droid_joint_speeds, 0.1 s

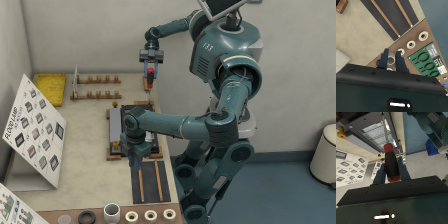R joints -27 71 12 131 111 -58 117, 300 -206 218, 9 79 -61, -99 11 -1, 33. L joints 107 69 -123 113 -91 72 -100, 399 334 178, 0 -1 -100, -61 80 -1, 20. Torso joints 458. Base. Camera 462 1297 1124, -14 -80 -59, -99 12 7

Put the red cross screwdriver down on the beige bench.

[0.06, 0.04, -0.01, 0.00, 0.04, 0.00, 0.05, 0.81, -0.01, -0.01, 0.00, -0.02, 0.01, -0.01, -0.01, 0.82, 0.001, 0.000, 0.000, 0.00]
